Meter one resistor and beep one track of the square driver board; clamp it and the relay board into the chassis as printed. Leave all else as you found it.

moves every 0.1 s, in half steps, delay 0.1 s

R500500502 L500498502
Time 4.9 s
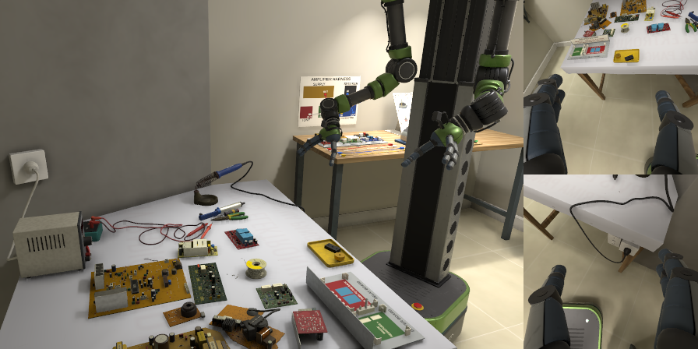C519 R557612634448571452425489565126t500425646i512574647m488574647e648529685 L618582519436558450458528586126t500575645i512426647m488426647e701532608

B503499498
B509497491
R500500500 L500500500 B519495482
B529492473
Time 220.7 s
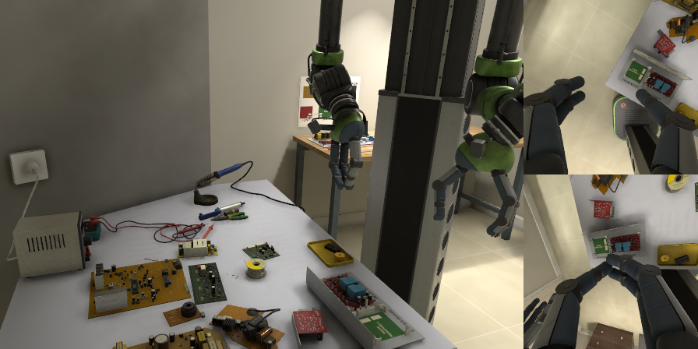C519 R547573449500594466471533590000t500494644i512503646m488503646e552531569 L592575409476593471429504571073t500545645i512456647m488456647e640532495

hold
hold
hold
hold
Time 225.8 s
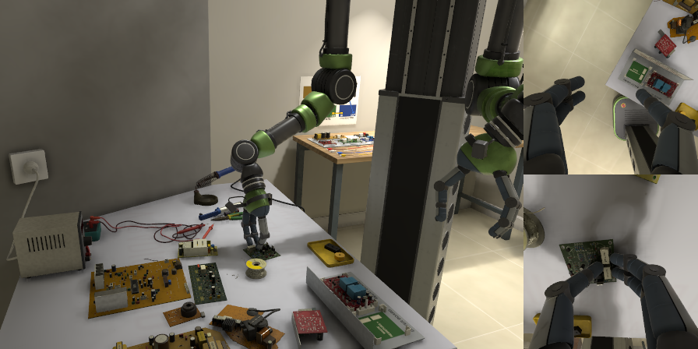C519 R500634496500600500449500586009t500481645i512507647m488507647e554534549 L592576408476593472429503571073t500545645i512456647m488456647e640532495

Rt500512496i500493496m500493496
Rt500518492i500488493m500488493
Ri500488494m500488494
Rt500516493i500487494m500487494
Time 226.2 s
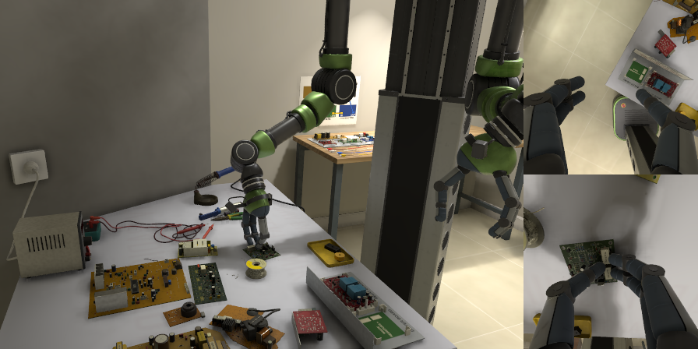C519 R500634496500600500449500586004t500484644i512505645m488506645e554534549 L592576408476593472429503571073t500545645i512456647m488456647e640532495

R500498500t500512496i500489495m500489495
R502500501t500506499i500494498m500494498
Rt500505499i500497499
hold
Rt500506497i500495497m500495497
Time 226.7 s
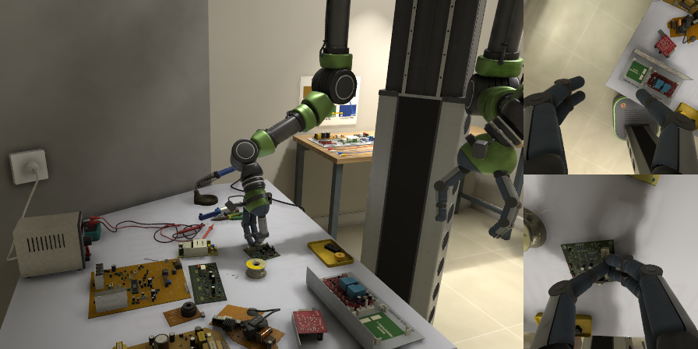C519 R499634496499600500449500586000t500489643i512502644m488502644e555534549 L592576408476593472429503571073t500545645i512456647m488456647e640532495

hold
Rt500508496i500494497m500494497
hold
Rt500510496i500493497m500493497
Ri500492496m500492496
R502500501t500511495
R502498501
R502494501
R500488502
R500480502
R500474502
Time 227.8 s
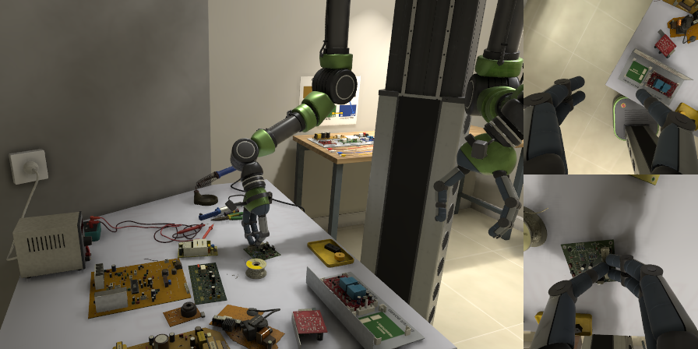C519 R500633496500600500449500586000t500489642i512502644m488502644e555534549 L592576408476593472429503571073t500545645i512456647m488456647e640532495

R500472502
R500474502
hold
hold
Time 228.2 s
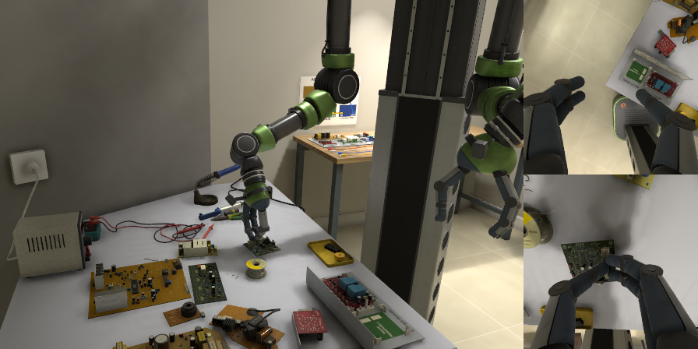C519 R500629496500600500449500586000t500489642i512502644m488502644e557533550 L592576408476593472429503571073t500545645i512456647m488456647e640532495

hold
hold
R508492498
R513486495
R528474487500502500500
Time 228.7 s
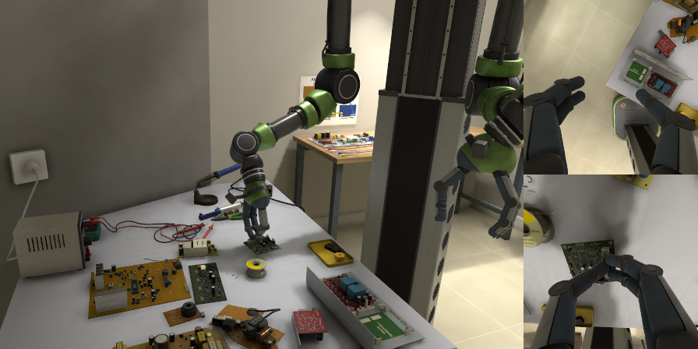C519 R500628496500600500449500586000t500489642i512502644m488502644e557533550 L592576408476593472429503571073t500545645i512456647m488456647e640532495

R538464480500504498500
R554458470500506498500
R566458460
R577464447498506500500
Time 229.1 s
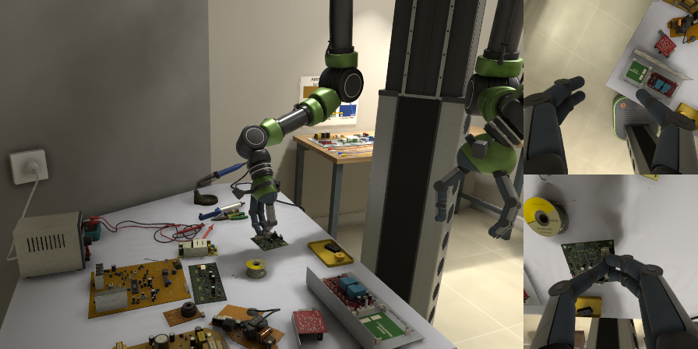C519 R506623493500600500451500587000t500489642i512502644m488502644e561533554 L592576408476593472429503571073t500545645i512456647m488456647e640532495

R587472437498506500500
R595480428498506499500
R600484421498506499500
R601488419498506499500
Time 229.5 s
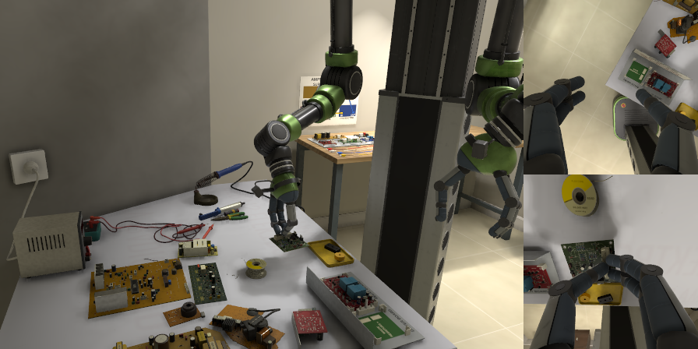C519 R519619483500600500454500589000t500489642i512502644m488502644e562532560 L592576408476593472429503571073t500545645i512456647m488456647e640532495

R601488417498506499500
R598490413498506499500
R595492410498506499500
R587496404498506499500
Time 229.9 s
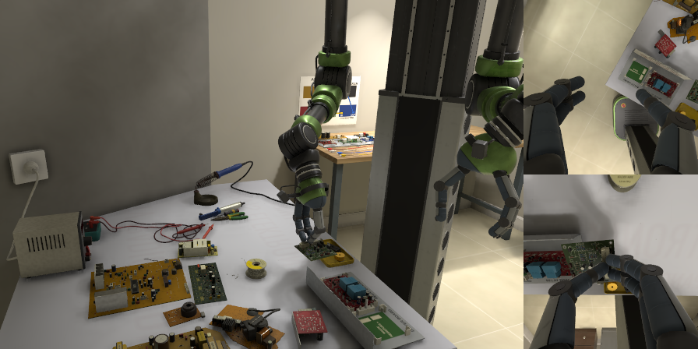C519 R534617470500600500456500590000t500489642i512502644m488502644e556532562 L592576408476593472429503571073t500545645i512456647m488456647e640532495

R579500397498506499500
R571502391498506499500
R568502388500506498500
R567504388500506498500
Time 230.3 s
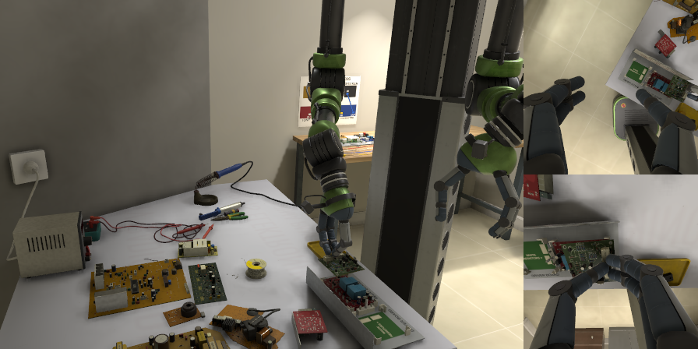C519 R546617454500600499459501591000t500489642i512502644m488502644e550533553 L592576408476593472429503571073t500545645i512456647m488456647e640532495

R563504389500506498500
R558506395498506499500
R552506402
R543508417498504499500
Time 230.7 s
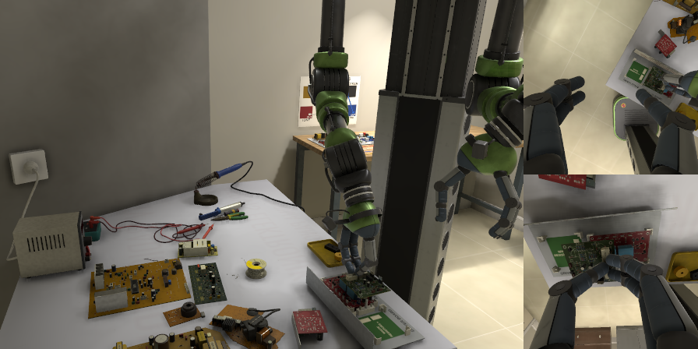C519 R556618436501600499462501593000t500489642i512502644m488502644e549533536 L592576408476593472429503571073t500545645i512456647m488456647e640532495

R532508430
R522508449
R514504466
R510502481
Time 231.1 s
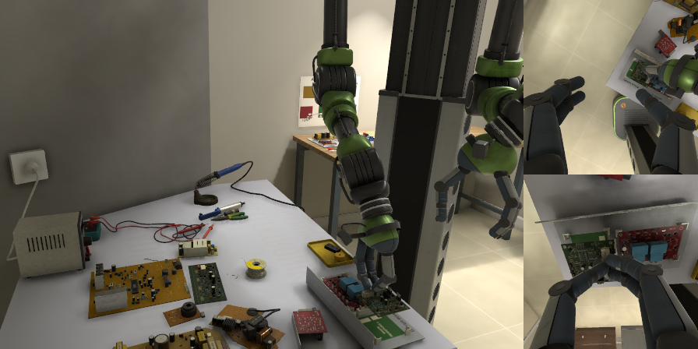C519 R561620425501600499464501593000t500489642i512502644m488502644e550531523 L593576408476593472429503571073t500545645i512456647m488456647e640532495

hold
hold
hold
hold
hold
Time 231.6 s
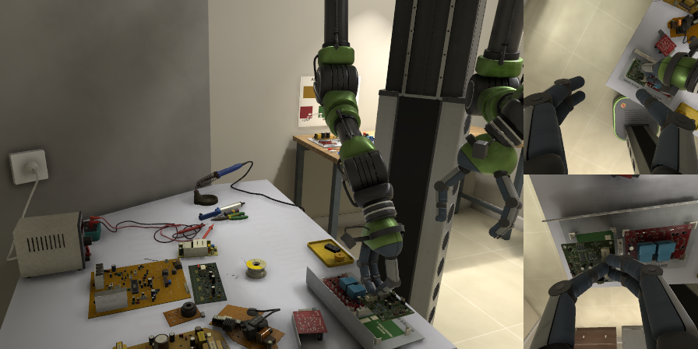C519 R562620423501600499464502593000t500489642i512502644m488502644e551530520 L592576408476593472429503571073t500545645i512456647m488456647e640532495

R499498502
R497498505
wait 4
R496508501500498500500
R494518500500496500500
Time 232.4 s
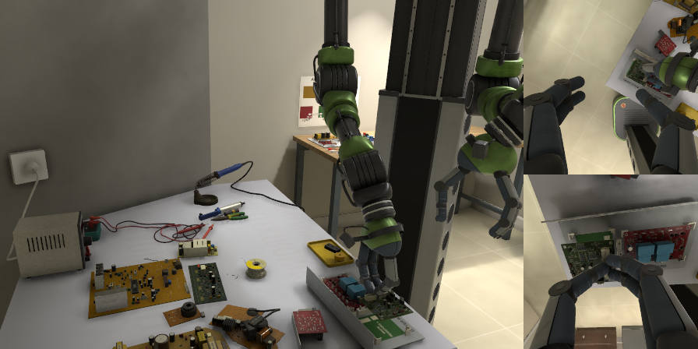C519 R561620424501600499464502593000t500489642i512502644m488502644e550530520 L592576408476593472429503571073t500545645i512456647m488456647e640532495

R489532499
R489538499500496500500
R492534500
R496526501
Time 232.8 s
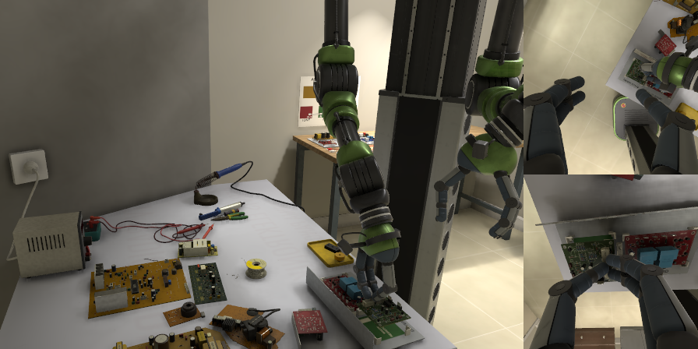C519 R560624423501600499462501592000t500489642i512502644m488502644e550529517 L592576408476593472429503571073t500545645i512456647m488456647e640532495

hold
hold
hold
hold
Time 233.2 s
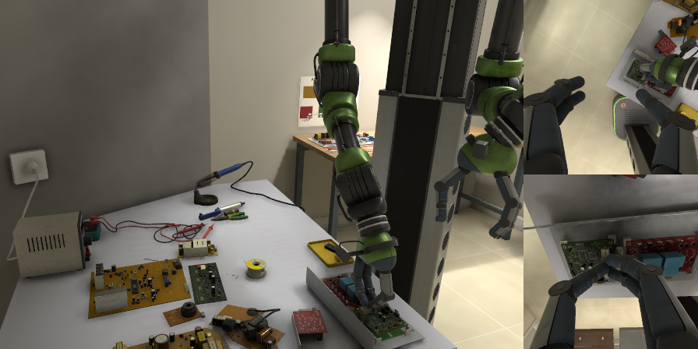C519 R559628423501600499461501592000t500489642i512502644m488502644e550529515 L592576408476593472429503571073t500545645i512456647m488456647e640532495

hold
R499502502
R499506502
R500508502
R500510502
R500510502
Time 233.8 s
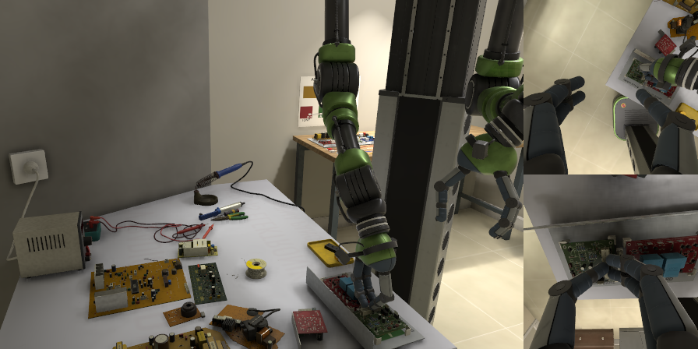C519 R559629423501600499461502592000t500489642i512502644m488502644e550528514 L592576408476593472429503571073t500545645i512456647m488456647e640532495

R500510502
hold
Rt500509496i500493497m500494497
R499502502500498498500t500510495i500492496m500492496
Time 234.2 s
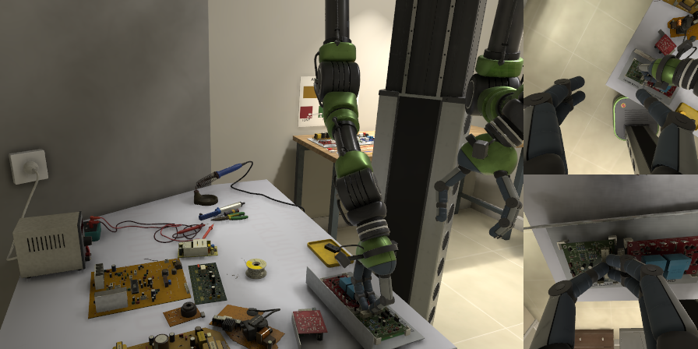C519 R560630423501600499461501592000t500489642i512502644m488502644e550528513 L593576408476593472429503571073t500545645i512456647m488456647e640532495

Rt500511495i500491496
hold
hold
R500498502500500500500
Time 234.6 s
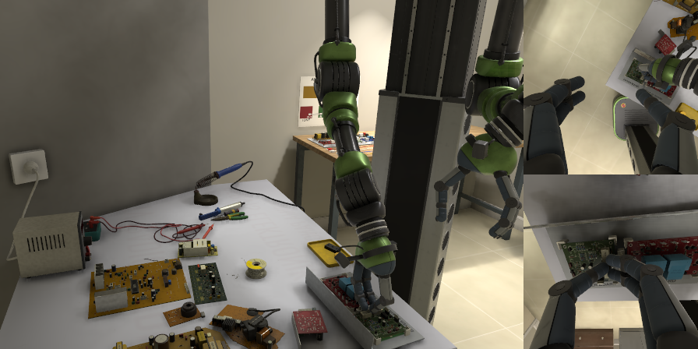C519 R559630423502600499461502592000t500489642i512502644m488502644e550528513 L592576408476593472429503571073t500545645i512456647m488456647e640532495

hold
hold
hold
hold
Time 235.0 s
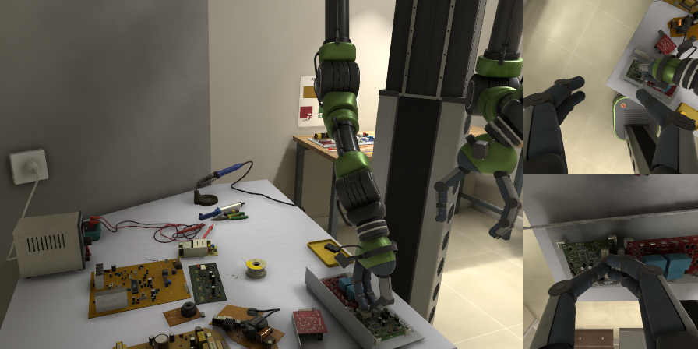C519 R559630423502600499461502592000t500489642i512502644m488502644e550528513 L592576408476593472429503571073t500545645i512456647m488456647e640532495

hold
R501500504t500510496i500494497m500494497
Rt500504499i500502500m500502500
Rt500497502i500511502m500511502
Rt500494503i500514503m500514503
Rt500492504i500514503m500514503
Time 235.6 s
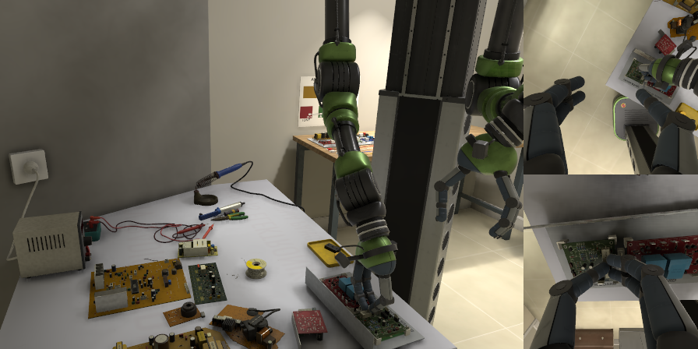C519 R560630423502600499461502592000t500490643i512504644m488504644e550528513 L593576408476593472429503571073t500545645i512456647m488456647e640532495

Rt500491503i500507501m500511502
Rt500494502m500508501
Rt500499500i500504501
Rt500501500
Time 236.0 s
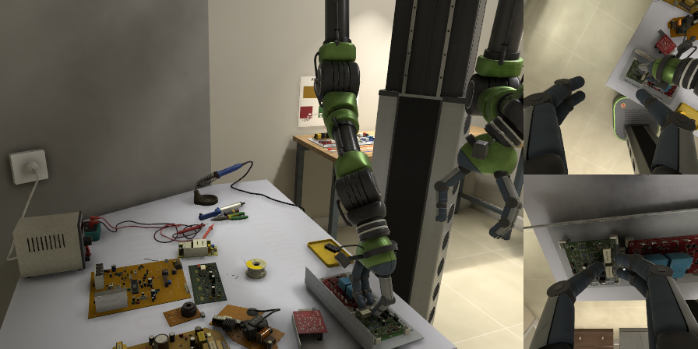C519 R560630423502600499461502592017t500481646i512514646m488515646e550528513 L593576408476593472429503571073t500545645i512456647m488456647e640532495

hold
Rt500501499i500503501
Ri500503501
R499498504
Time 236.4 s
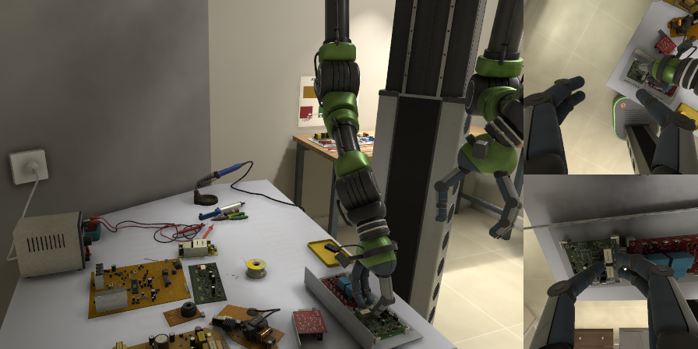C519 R560630423502600499461502592017t500483646i512516646m488517646e550528513 L593576408476593472429503571073t500545645i512456647m488456647e640532495

R499494504
R499480504m500503501
R499460502i500502501m500502502
R498444509496496501500i500499500m500500501
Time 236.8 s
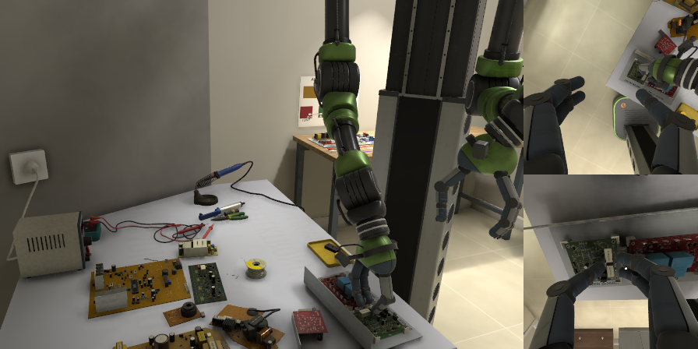C519 R559629423502600499461502592018t500483645i512518647m488520647e550528514 L593576408476593472429503571073t500545645i512456647m488456647e640532495

R497440521490486502500m500497500
R496452540481474505500m500496499
R495472555473464507500m500496499
R496488565467458508500
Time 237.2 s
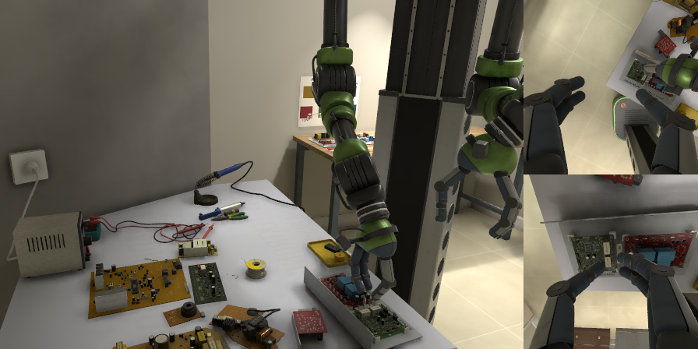C519 R559621425501600495456505590018t500483645i512517647m488518648e550531523 L593576408476593472429503571073t500545645i512456647m488456647e640532495

R495500569465454509500
R493504572463452509500
R491506570461450510500
R491506570464450511500
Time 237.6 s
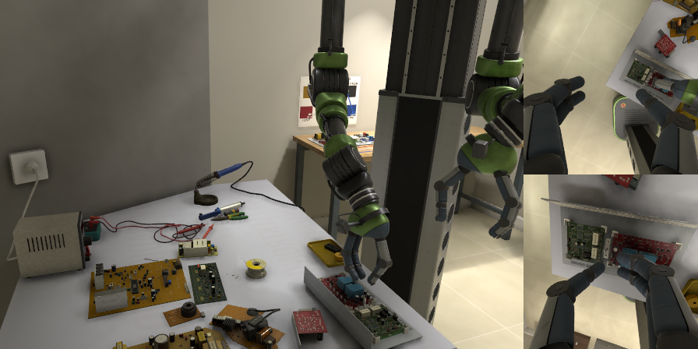C519 R558620435500597478436517575016t500483645i512517647m488516647e549534540 L592576408476593472429503571073t500545645i512456647m488456647e640532495

R492506572468450512500i500499500
R494506574475448515500
R495506578484446518500
R493508580491444523500
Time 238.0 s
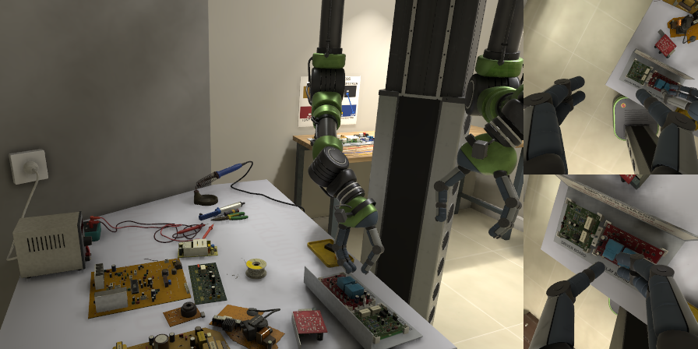C519 R557621446502592461417523551016t500483645i512516647m488516647e550533552 L592576408476593472429503571073t500545645i512456647m488456647e640532495

R492508582496444526500
R492508581498444525500
R492508582498444525500
R492508582498444525500
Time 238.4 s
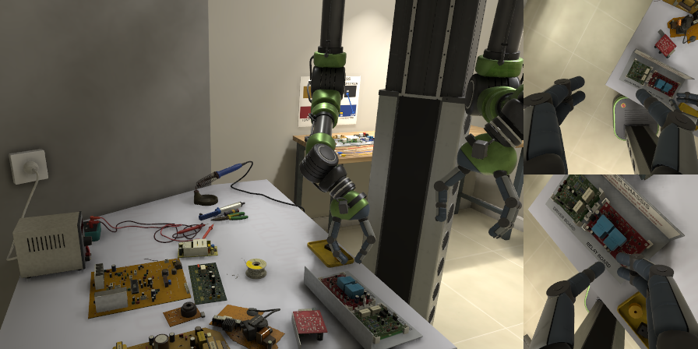C519 R556622458503591458404514524016t500483645i512516647m488516647e552533560 L592576408476593472429503571073t500545645i512456647m488456647e640532495

R492506582499444527500
R492508581504444524500
R492506574512446522500
R491506570521448517500
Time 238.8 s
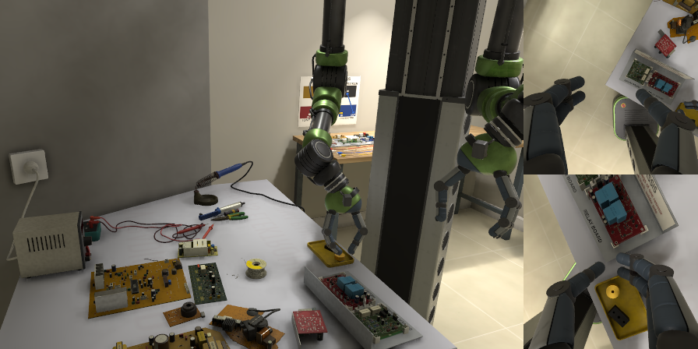C519 R554623471503591458400500493016t500483645i512516647m488516647e555531566 L592576408476593472429503571073t500545645i512456647m488456647e640532495

R492504566529450515500
R493504564534450514500
R493504562536452513500
R493504562536452513500
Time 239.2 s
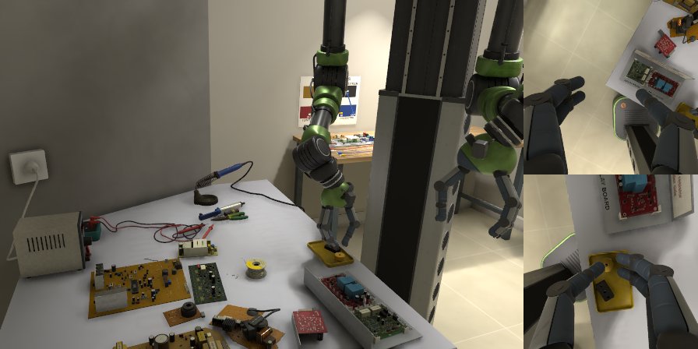C519 R553624482505595471406494466016t500483645i512516647m488516647e555531566 L592576408476593472429503571073t500545645i512456647m488456647e640532495

R493506562536452513500
R494504557534454512500
R496504549530462511500
R497502536522472507500
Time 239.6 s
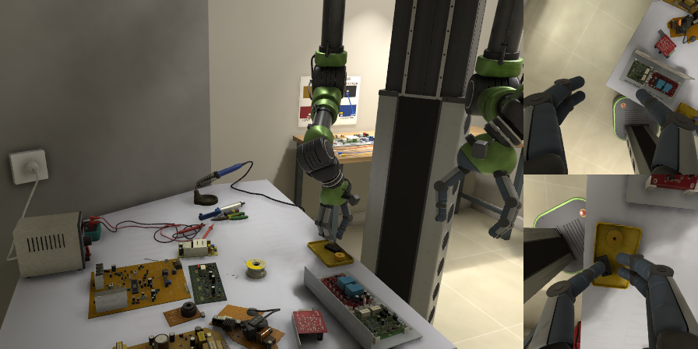C519 R552625491503599490419497442016t500483645i512516647m488516647e553532563 L592576408476593472429503571073t500545645i512456647m488456647e640532495

R497502521514484505500
R499500511
hold
hold
